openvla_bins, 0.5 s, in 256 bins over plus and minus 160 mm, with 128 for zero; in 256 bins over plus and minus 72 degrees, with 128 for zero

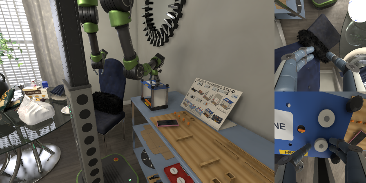R 149 -61 1197, 6 96 29, 55 21 -81, 47, tips 0 -33 146, 12 32 147, -12 31 147. L -438 -208 1546, 2 94 35, -97 9 -21, 32, tips 0 25 145, 12 -25 146, -12 -25 147. Base. Camera 582, -2 -94 -34

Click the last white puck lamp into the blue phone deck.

128 115 123 128 128 128 100 128 128 128 128 128 128 128 128 128 128 128 128 128 128 128 66 128 128 128 128 128 128 128 128 128 128 128 128
